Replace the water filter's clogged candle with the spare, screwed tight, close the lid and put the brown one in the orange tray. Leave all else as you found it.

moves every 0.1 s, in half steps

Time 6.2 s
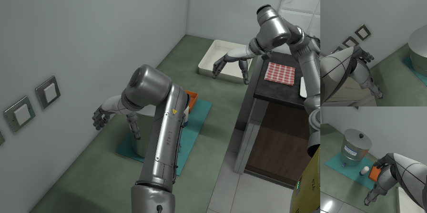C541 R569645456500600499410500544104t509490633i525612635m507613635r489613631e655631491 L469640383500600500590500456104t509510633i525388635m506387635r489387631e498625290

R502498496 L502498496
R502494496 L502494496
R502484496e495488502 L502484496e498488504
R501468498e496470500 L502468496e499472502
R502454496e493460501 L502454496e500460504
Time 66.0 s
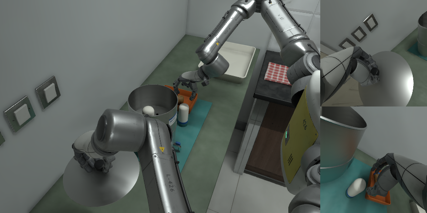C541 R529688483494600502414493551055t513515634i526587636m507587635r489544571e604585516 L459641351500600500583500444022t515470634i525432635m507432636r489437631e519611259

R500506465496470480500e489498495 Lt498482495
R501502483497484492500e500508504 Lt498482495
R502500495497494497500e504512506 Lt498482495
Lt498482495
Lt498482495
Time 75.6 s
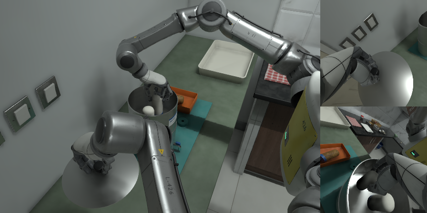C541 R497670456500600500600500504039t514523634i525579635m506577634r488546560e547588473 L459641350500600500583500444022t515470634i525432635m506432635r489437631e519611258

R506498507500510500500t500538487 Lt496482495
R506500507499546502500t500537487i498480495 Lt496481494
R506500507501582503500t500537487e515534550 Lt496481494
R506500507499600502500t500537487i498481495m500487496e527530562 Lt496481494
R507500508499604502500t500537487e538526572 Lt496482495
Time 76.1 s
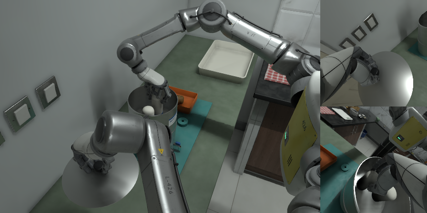C541 R497670457500600500590500457039t514523634i526579635m507577634r488546560e550592481 L459641351500600500583500444022t515470634i525432635m506432635r489437631e519611259

R508500506499604502500t500537487e551520577 Lt496482495
R508500506497604501500t500537487e560506573 Lt496482494
R509500504497604501500t500537487 Lt496481494
R510500502499604502500t500537487 Lt496481494
R510500502499604502500t500538487 Lt496482495
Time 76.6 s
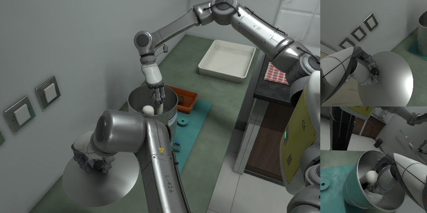C541 R496670457500600501519501402039t514523634i526579635m507577634r488546560e567590499 L459641351500600500583500444022t515470634i525432635m506432635r489437631e519611258

R509500500499604502500t500538487 Lt496482495
R509500500499604502500t500538487e569476537 Lt496482495
R510502498499594502500t499528492i498487497m500491497e557478525 Lt496482494
R508500497497558501500t500508498i500496499m500497499 Lt496481494
Rt500499500i500501500m500501500 Lt496481494
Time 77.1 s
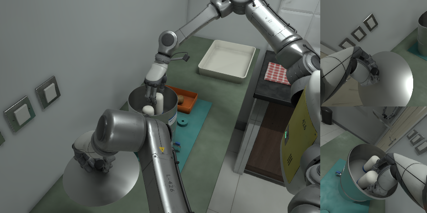C541 R497670458500600500442500419040t514522634i525579635m507577634r488546560e583584507 L459641351500600500583500444022t515470634i525432635m506432635r489437631e519611258

Lt496482495
Ri500501500m500501500 Lt496482495
R506500496502500501500t500501500i500501500m500501500 Lt496482495
R505500498502490501500t500499499i500503500m500504500 Lt496482495
R503498497500450500500t499496499i500504500m500506500r500499504 Lt496481494
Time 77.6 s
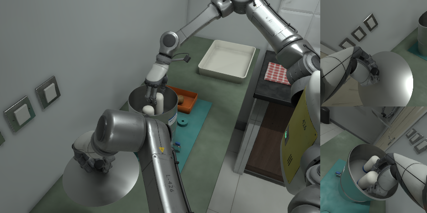C541 R497670458500600500443500418045t513519634i526581635m506580634r488546560e583584507 L459641351500600500583500444022t515470634i525432635m506432635r489437631e519611259

R503498499500410500500t500497500m500506501r501497507 Lt496481494
R500500500500390500500t500499501i500501501m500502501r501497507 Lt496481495
R500500500501386498500t500501501m500499501r501499507 Lt495482495
R501498498501384498500t500502500i500499500e402534434 Lt495482495
R501496498501384498500r500500503 Lt495482494
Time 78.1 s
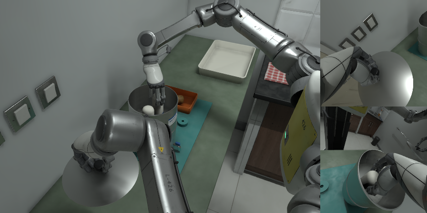C541 R497670458499600500532500405050t513517634i526584636m506583636r490544570e566595500 L459641351500600500583500444022t515470634i525432635m506432635r489437631e519611259

R503496497501384498500r500500502 Lt495481494
R503498497503386497500 Lt495481494
R503498499503386497500e436504419 Lt495482495
R503496499503386499500 Lt495482495
R503496499503384499500 Lt495482495
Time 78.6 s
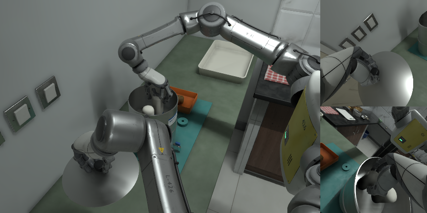C541 R497670457499600498598501479049t513518634i526583635m506583636r490544571e550596482 L459641351500600500583500444022t515470634i525432635m506432635r489437631e519611258

R504496500503394499500t500502500i500498500m500498500e474474445 Lt495481494
R503494499503436499500t501504500i500496500m500495499 Lt495481494
Ri500496500m500495499 Lt495481494
Rt501504500i500501500m500496500 Lt495482495m501505499
R502498505502510501500t500504500i500498500m500498500 Lt495482495
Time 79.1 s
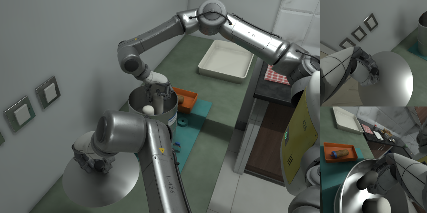C541 R497670457500600499596500528044t514521634i526582635m506580635r490544571e547592476 L459641351500600500583500444022t515470634i525432635m506432635r489437631e519611259

R501498503502550501500t501517497i499491499m500492498r500500497 Lt495482494
R504498502500590500500t502529492i498484497m500485495 Lt495482495
R503500503500610500500t502530491i498484497m500484494r500500497 Lt495481495
R503500503499614502500t502528492i498484497m500484495r500500497e530522555 Lt495482495
R505498502499616502500t502524494i499486497m500486496r500500497 Lt495482495
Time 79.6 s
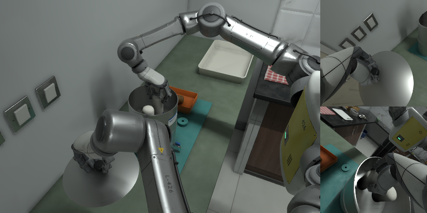C541 R497670457500600501590500456040t514524634i526581635m507579635r490544568e551597485 L459641351500600500583500444022t515470634i525432635m507431636r489437631e519611258

R506500501497616501500t501521495i499488498m500488497r500500497 Lt495482494
R505500502497616501500t501518496i499490499m499490498r500500497e568494572 Lt495482494
R505500502497616501500t501515497i498494499m499493498r500501497 Lt495482494
R504500500497616503500t501512498i498495499m500494498r500501497 Lt495482495
R504500500497616503500t500509499i499496500m500496499r500501497e585470551 Lt495482495
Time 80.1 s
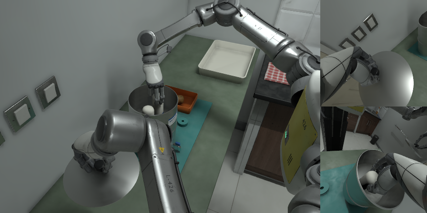C541 R497670458501600501507501400041t514522634i526579635m506578635r490545563e570593503 L459641351500600500583500444022t515470634i525432635m507431636r489437631e519611258

R504500500498616504500t501509499i500497500 Lt495482495
R505500498499604502500t500507499i500498500m500498500 Lt495482495
R505498498497564503500t500502500i500499500m500499500r500500501 Lt495482495
R503500497497524503500t500500499i500500499m500500499 Lt495482495
R503500497t500500499i500501500 Lt495481495
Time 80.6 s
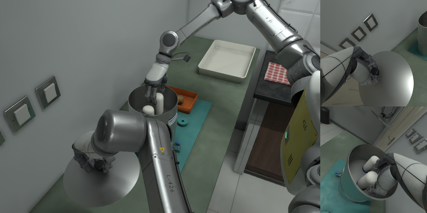C541 R497670458500600500441500419043t513519634i526579636m506578635r490545562e583584508 L459641351500600500583500444023t515470634i525432635m507431636r489437631e519612259

R503500497500490500500t500500499m500501500 Lt495482495
R505498498500450500500i500502500m500502500 Lt495482495
R503498499500410500500t500498501i500503500m500504501 Lt495482494
R500500500500388500500i500502500m500503500 Lt495482494
R500500500500384500500e407540449 Lt495482494
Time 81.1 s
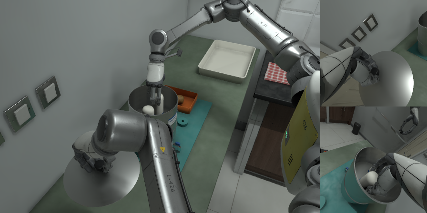C541 R497670458499600500491500400049t513517634i526583635m506582635r490545562e574592506 L459641351500600500583500444022t515470634i525432635m507431636r489437631e519612259

R501498498501384498500m500501500r500499504 Lt495482495m499506498
R502496496501384498500t500501500r500499506 Lt495482495
R503496497503386499500r500499506 Lt495482495
R505498498503386499500r500499505 Lt495481495
R503498499503384497500e435502416 Lt495481495
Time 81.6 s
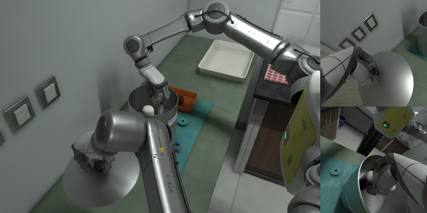C541 R497670458499600499581500442049t513517634i526583636m506583635r490544569e554598490 L459641351500600500583500444022t515470634i525432635m506432636r489437631e519611258

R503498499503384497500r500500502 Lt495482495
R503496499504386500500 Lt495482494
R503496499504396500500t501503500i500497500m500498500r500500501 Lt495482494
R504496502504436500500t501506500i500495500m500495500 Lt495482494
Ri500499500 Lt495482495
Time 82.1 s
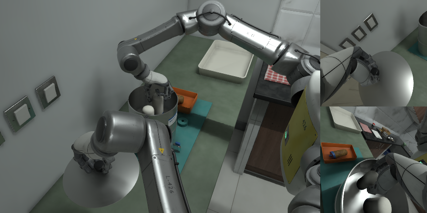C541 R497670457500600499596500527045t513520634i526582636m506581635r490543571e547593477 L459641351500600500583500444022t515470634i525432635m506432636r489437631e519611258

Rt500505499i499497499m500499499 Lt495482495
R501498503t501513497i499494498m500496498r500500497 Lt495482495
R501498503500500500500t501518495i499490498m500493497 Lt495482495
Rt501521495i499488498m500490497r500500497 Lt495482495
Rt501522495i499487498m500489497r500500497 Lt495482495
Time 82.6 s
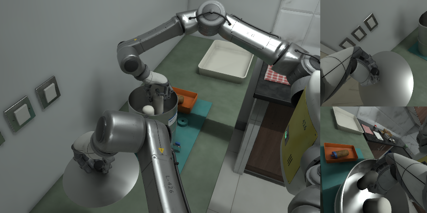C541 R497670457500600500596500528041t514524634i526581635m506580635r490543568e547593477 L459641351500600500583500444022t515470634i525432635m506432636r489437631e519611258

R504496502500510500500t501523494i498485497m500487496r500500497 Lt495482495
R504496502500550500500t501523495m500488497r500500497e498518505 Lt495482494
R504498502499590502500t501521495i498487498m500489497r500500497 Lt495482494
R503498503499610502500t501520495i499488498r500501497 Lt495482495
R504498502499616502500t501518496m500491498r500501497 Lt495482495
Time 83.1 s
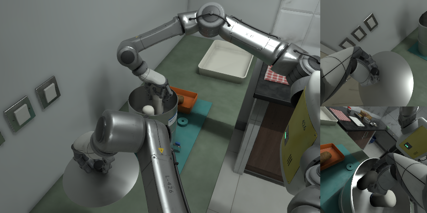C541 R497670457500600500597500475040t514523634i526580635m506579635r490543564e549597482 L459641351500600500583500444022t515470634i525432635m506432636r489437631e519611259

R504498502499616502500t500517496i499490498m500492498e544512563 Lt495482495
R504498502497614501500t500515497r499501498 Lt495482495
R504498500497614501500t500515497i498492499m500493498 Lt495482495
R504498500497616503500t500514497m500494499r500501499e578484570 Lt495482495
R504498500498616504500t500515497i499493499r500502499 Lt495482494
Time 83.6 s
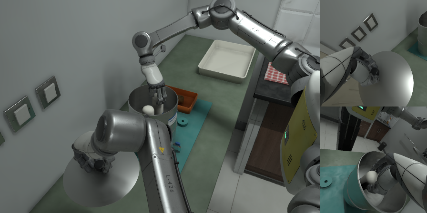C541 R497670458501600501527501404041t514522634i526579635m507578635r489545561e566595500 L459641351500600500583500444022t515470634i525432635m506432636r489437631e519611258

R504498500498614504500t500515497m500495499 Lt495482494
R503498497497614503500t500514497 Lt495482494m500506497
R503498497497606503500t500510498i499496499m500497499 Lt495482495
R503498497498564504500t500503500i500499500m500499500 Lt495482495
R504498495499522502500t500501500i500501500m500501500r500499500 Lt495482495m500505498
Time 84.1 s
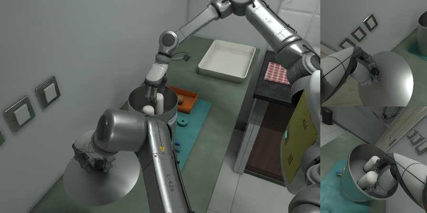C541 R497670458500600500442500419042t514521634i526579635m507579635r489547560e583585508 L459641351500600500583500444022t515470634i525432635m506432635r489437631e519611258

Rt500499500i500501500m500501500 Lt495482495
R503498497500490500500i500502500m500502500 Lt495481495
R503498497500450500500i500502500e469530495 Lt494482495
R503498499500410500500t500499500i500503500m500503500 Lt494482495
R500500500500388500500i500502500 Lt494482494
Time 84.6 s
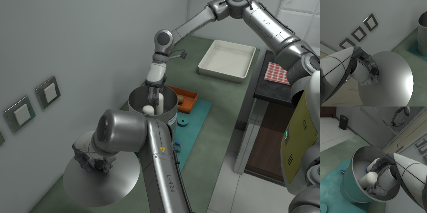C541 R498670458500600500470500405047t513519634i526582635m507581635r489546560e578590507 L459641351500600500583500444022t515470634i525432635m506432635r489437631e519612259

R500500500500384500500 Lt494482494
R501500498500384500500r500499504e403534437 Lt494482494
R503498497501384498500r500498506 Lt494482495
R504496495503384499500t500501500i499500500r500498508 Lt494482495
R503498497503386497500r500499506 Lt494482495
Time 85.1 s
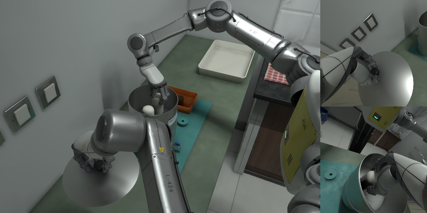C541 R497670458499600499568500426049t513518634i526583635m507583635r489544566e558598493 L459641351500600500583500444022t515470634i525432635m506432635r489437631e519611258

R503498499503386497500r500500505e435502416 Lt494482495
R503498499503384499500r500500503 Lt494482495
R503496499504384500500 Lt494482495
R504496500504396500500t500502500i500498500m500498500 Lt494482495
R505496502503436499500t501505500i501500500m500495500 Lt494482494
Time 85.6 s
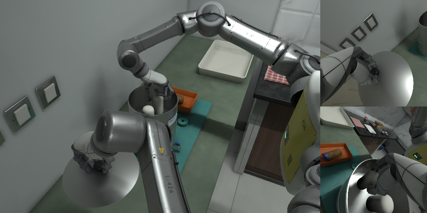C541 R497670457499600499598501518048t513519634i525583635m507583635r489544571e548594478 L459641351500600500583500444022t515470634i525432635m506432635r489437631e519611258

R506498505503476499500i500501500 Lt494482494
Rt500505499i500498500m500499500 Lt494482495
R503500503503510499500t501518496i499491499m500494498r500500498 Lt494482495
R504500502500550500500t503531491i499484497m500488496r500500497 Lt494482495
R504500502500590500500t503532490i499485497m500486495r500500497e506530525 Lt494482495
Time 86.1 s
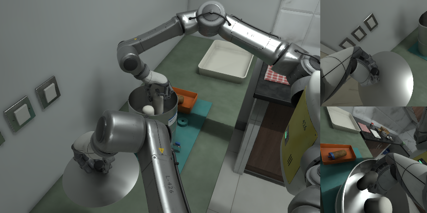C541 R497670457500600500599500514041t514523634i526580635m507580635r489544569e548594478 L459641351500600500583500444022t515470634i525432635m506432635r489437631e519611259

R505500504499612502500t503530491i498484497m499485495r500500497 Lt494482495
R505498504499614502500t502527493i498486498m499486496r500500497 Lt494482495
R507498503497616501500t502525494i498487498m499487497r500500497 Lt494482494
R505500502497616501500t501522495i499489498m500490498r500501497e559502570 Lt494482494
R505500502497616501500t501518496i499492498m500492498r500501497 Lt494482494
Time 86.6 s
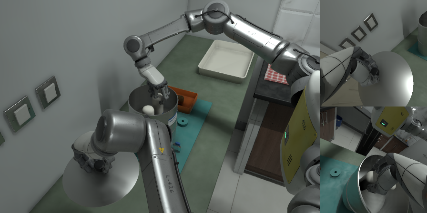C541 R497670458500600501564501423040t514523634i526579635m506579635r489544565e558597493 L459641351500600500583500444022t515470634i525432635m506432635r489437631e519611258

R505500502499616502500t501514497i499495499m500495498r500501497 Lt494482495
R505500502497616501500t500511498i499496499m500496499r500501497 Lt494482495
R506500501497616503500t500511498e585470551 Lt494482495
R504500500498616504500t501515497i499494499m500494498r500501499 Lt494482495
R504498500498606504500t501511498i499495499m500495499 Lt494482495
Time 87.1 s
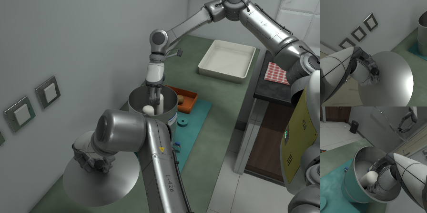C541 R497670458501600501466501406041t514522634i526580635m506579635r489546561e579589507 L459641351500600500583500444022t515470634i525432635m506432635r489437631e519611258

R505498498497564503500t500503500i500499500m500499500 Lt494482495
R505500498497524501500t500499500i500501500m500501500r500499501 Lt494482495
R503500499 Lt494482495
R503500499500490500500t500499500i500501500m500501500 Lt494482494
R504498500500450500500i500501500m500501500 Lt494482494
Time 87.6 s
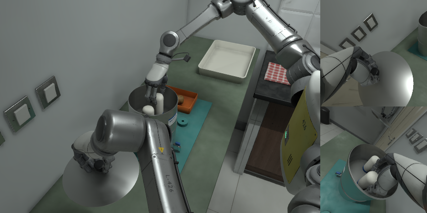C541 R497670458500600500443500418045t514520634i526581635m506581635r489545562e583585508 L459641351500600500583500444022t515470634i525432635m506432635r489437631e519611259

R504498500500410500500t500498500i500502500m500502500 Lt494482495
R500500500500388500500m500502500 Lt494482495
R498500499500384500500e407542449 Lt494482495
R501498498501386498500i500499500 Lt494482495
R503496497501386498500i500499500r500499503 Lt494482495
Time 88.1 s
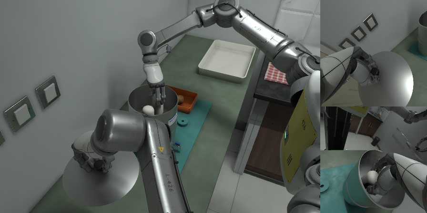C541 R497670458499600500531500405049t513518634i526583635m506583635r489545562e566596501 L459641351500600500583500444022t515470634i525432635m506432635r489437631e519612259

R503496497501384498500m500499500 Lt494482495
R503496497503384499500e419510416 Lt494481494
R503498497503384499500i500501500r500500504 Lt494481494
R503496499505386498500m500501500r500500505 Lt494482494
R503498499505386498500r500500505 Lt494482495
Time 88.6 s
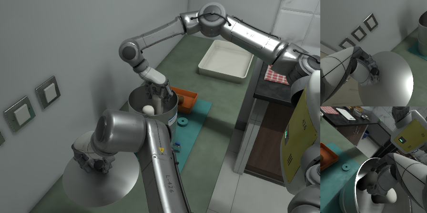C541 R498670458499600499598500479048t513518634i526583635m506582635r489544567e550597483 L459641351500600500583500444022t515470634i525432635m506432635r489437631e519611258

R503496499503394499500t500502500i500498500m501498500r500500504e474472445 Lt494482495
R504496500503436499500t501505500i500496500m501496500 Lt494482495
R504496502m500496500 Lt494482495
R503498503502496501500t500501500i500500501m499500500 Lt494482494
Rt501515497i499494499m499494498r500500498 Lt494481494
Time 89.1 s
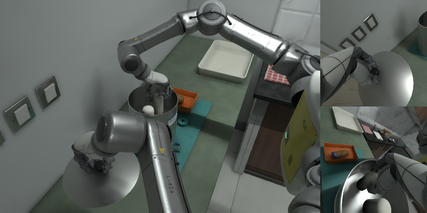C541 R498670458500600499596500528044t514520634i526581635m507580635r489544571e547592477 L459641351500600500583500444022t515470634i525432635m506432635r489437631e519611258

Rt502528492i498487497m500488496r500500497 Lt494482494
Rt503533490i498484496m500485495r500500497 Lt494482495
R504498502500512500500t502529492i499487497m500487496r500500497 Lt494482495
R504498502500550500500t502527492i499486497m500486496r500500497 Lt494482495
R505498502500590500500t501525494i499487498m500487497r500500497 Lt494482495
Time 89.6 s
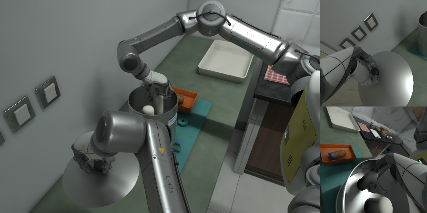C541 R497670457500600500599500513040t514523634i526579635m507580634r489544567e548594478 L459641351500600500583500444022t515470634i525432635m506432635r489437631e519611258

R505498502500610500500t501522495i498489498m500489497r500501497 Lt494482494
R505498502499614502500t501519496i498490499m500490498r500501497 Lt494482494
R505500502499614502500t500516497i498492499m500492499r500501497e544514563 Lt494482494
R504500502497616501500t500513498i499494499m500494499r500501497 Lt494482495
R504500502497616503500t500512498i499495499e569492570 Lt494482495
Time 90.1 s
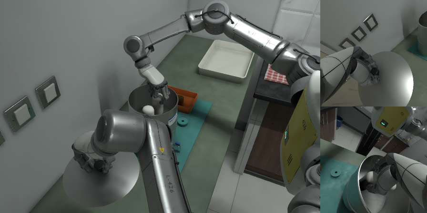C541 R497670458501600501564501423041t514522634i526579636m507579635r489545562e558598493 L459641351500600500583500444022t515470634i525432635m506432635r489437631e519611258

R504500502497616503500t500511498i499496499m500495499r500501498 Lt494482495
R504500502498616504500t500510498m500496499r500501499 Lt494482495
R504500500499614502500t500511498 Lt494482495
R504500500499614502500t500512498i499494499m500494499e577458534 Lt494482495
R504500500498604504500t500510498i500496499m500495499 Lt494482495
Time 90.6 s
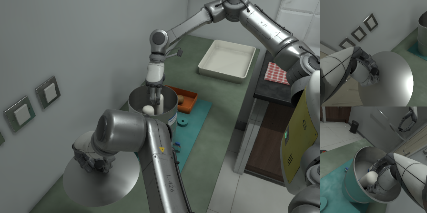C541 R498670458501600501466502406042t514522634i526580635m507579635r489546560e579590508 L459641351500600500583500444022t515470634i525432635m506432635r489437631e519611258

R504500500498564504500t500503500i500499500m500499500 Lt494482494
Rt500499500i500501500m500501500 Lt494481494
R503500499499504502500 Lt494482494
R503500499499490502500t500499500i500501500m500501500 Lt494482495m501505498
R503500499500450500500i500502500m500501500 Lt494482495
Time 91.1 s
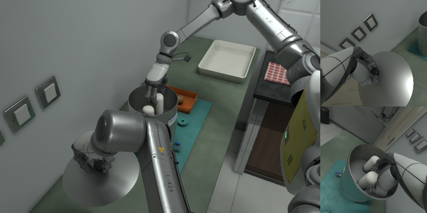C541 R498670458500600500443500418045t514520634i526581635m507581635r489546560e584586509 L459641351500600500583500444022t515470634i525432635m506432635r489437631e519611259

R504498500500408500500t500498500i500503500m500502500 Lt494482495
R502498501500388500500i500502500m500502500 Lt494482495
R500500500500386500500e407540449 Lt494481495
R501498498501386498500 Lt494481495
R502496496501384498500r500499503 Lt494482494
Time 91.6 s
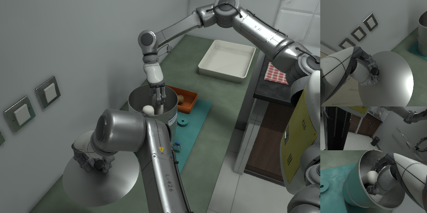C541 R497670458499600499531500405049t513518634i526583635m507583635r489546560e566596501 L459641351500600500583500444022t515470634i525432635m507432636r489437631e519611259

R503496497503384499500r500498504 Lt494482494
R503498497503384499500r500499506 Lt494482494
R503498497503384497500r500499506e433498415 Lt494482495
R503498499503384497500r500499506 Lt494482495
R503496499504386500500 Lt494482495
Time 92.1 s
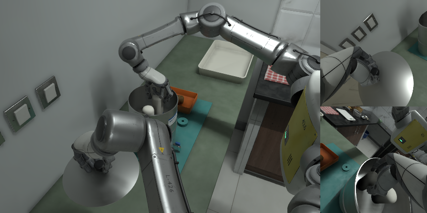C541 R498670458500600498598500479049t513518634i526583635m507583635r489544568e550597483 L459641351500600500583500444023t515470634i525432635m507432635r489437631e519611258

R503496499504396500500t500502500i500498500m500498500r500499503 Lt494482495
R504496500503436499500t501505500i500495500m500495500 Lt494482494
R504496502503476499500 Lt494482494
Rt500502500i500499500m500499500 Lt494482494
R503498503502510501500t501515497i499494499m500495498r500500498 Lt494482495
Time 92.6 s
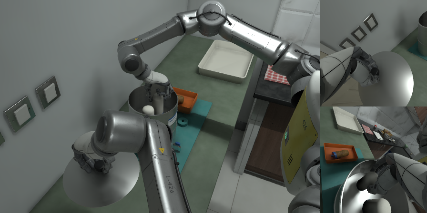C541 R498670458500600500596500528044t514520634i526580635m507580635r489543571e547593478 L459641351500600500583500444022t515470634i525432635m507432635r489437631e519611258

R504498502500550500500t502527493i498488497m500489496r500500497 Lt494482495
R504500502500590500500t503531491i498486497m500486495r500500497e505532524 Lt494482495
R505500502500612500500t502529492i498485497m499486496r500500497 Lt494482495
R505498502499616502500t502526493i499486497r500500497 Lt495482495
R505498502499616502500t502524494i499487498m499488497r500500497 Lt495482495
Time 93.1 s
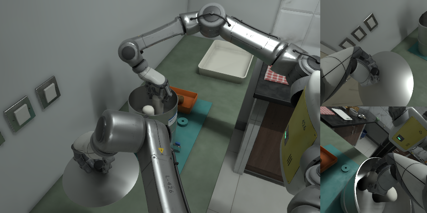C541 R497670458500600501589500455040t514523634i526579635m506579635r489543567e552598487 L459641351500600500583500444023t515470634i525432635m507432635r489437631e519611258

R505500502497614501500t501522495i499489498m500490497r500501497e559500568 Lt495482495
R505500502497616501500t501519496i498491498m500492498r500501497 Lt495482495
R505500502497616503500t501516497i498493499m501493499r500501497 Lt495482495
R505500502498616504500t500514497i499494499m500494499r500501497 Lt495482495
R504500502499616502500t500514498 Lt495482495
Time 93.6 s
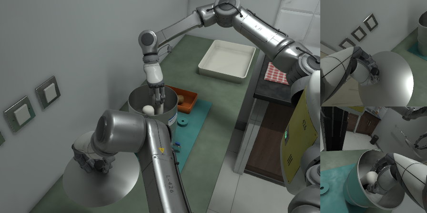C541 R498670458500600501507501400041t514522634i526579635m507579635r489545562e571594504 L459641351500600500583500444023t515470634i525432635m507432635r489437631e519611258

R504500500497616501500t500513498r500501498 Lt495482495
R504500500497606503500t500509498i499496499m500496499r500501499e564452518 Lt495482495
R504500500498564504500t500503500i500499500m500499500r500500501 Lt495482495
R504500500499524502500t500500499i500501500m500501500 Lt495482495
Rt500499500r500499501 Lt495482495
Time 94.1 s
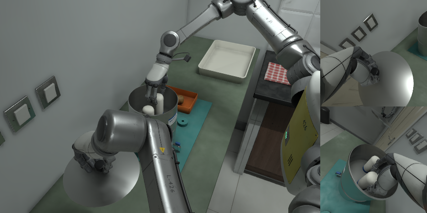C541 R498670458500600500441500419043t514521634i526580635m506580635r489545562e584585509 L459641351500600500583500444023t515470634i525432635m507432635r489437631e519612259

R504500500499490502500i500501500m500501500 Lt495482495
R504498500500450500500t500499500i500501500m500501500 Lt495482494
R504498502500408500500t500498500i500503500m500503500 Lt495482494
R502498501500388500500 Lt495482495
R501500498500386500500 Lt495482495i499512496
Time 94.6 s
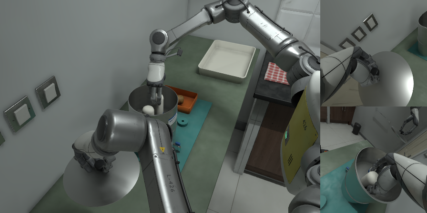C541 R498670458499600500491500400049t513518634i526583635m506583635r489545562e575594507 L459641351500600500583500444022t515470634i525432635m507432635r489437631e519612259

R501498498501386498500i499500500 Lt495482495
R502496496501384498500r500499504e401524423 Lt495482495
R503496497503384499500r500499506 Lt495482495
R503496497503384499500r500499506 Lt495482495
R503498499503386497500r500500505 Lt495482495
